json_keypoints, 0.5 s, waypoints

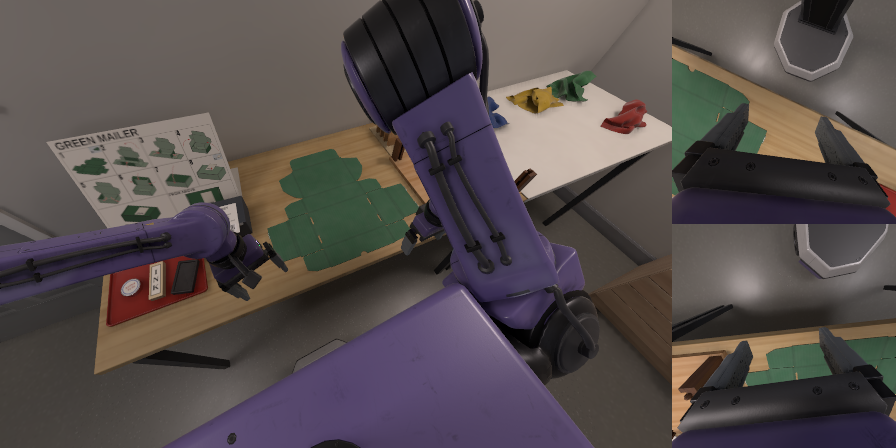R 285 -379 117, 0 0 -100, 0 100 0, 94. L 356 32 157, -17 -20 -97, -17 97 -17, 94. Base. Camera 112 -31 695, 48 -24 -84, -45 -89 0
{"right": {"points": [284.8, -379.1, 236.6, 284.8, -436.0, 116.6, 284.8, -322.0, 116.6]}, "left": {"points": [376.5, 56.1, 273.2, 346.9, 87.5, 147.6, 365.8, -23.2, 167.1]}, "base": [0.0, 0.0, 0.000]}

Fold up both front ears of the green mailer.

{"right": {"points": [287.3, -378.7, 233.8, 289.5, -435.8, 113.9, 286.0, -321.9, 113.7]}, "left": {"points": [385.3, 80.5, 266.3, 369.8, 135.7, 146.5, 400.7, 25.9, 146.2]}}
